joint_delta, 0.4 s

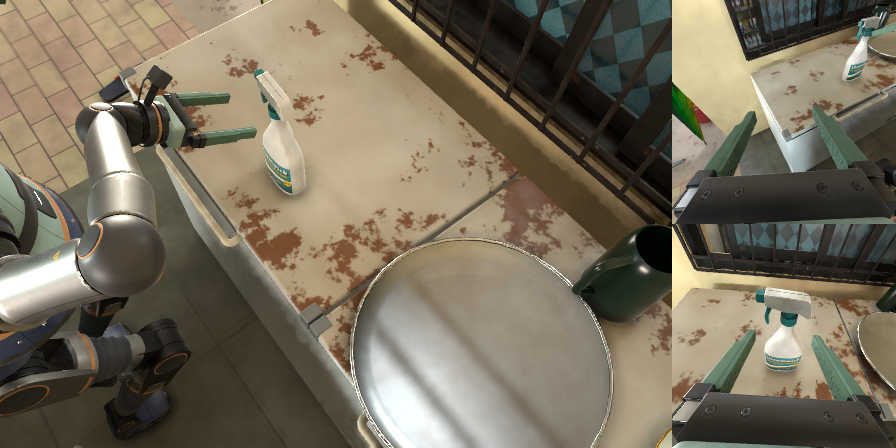R joints -43 144 61 132 -125 74 106, 491 -136 244, 88 -4 -47, -5 -100 0, 80. L joints 2 53 76 138 -74 103 5, 293 363 291, 83 -35 -42, -40 -91 -4, 80. Torso joints 259. Camera 256 -727 981, 29 38 -88, 80 -60 0

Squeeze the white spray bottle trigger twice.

R479504488482464484505500 L499499498500499499499500
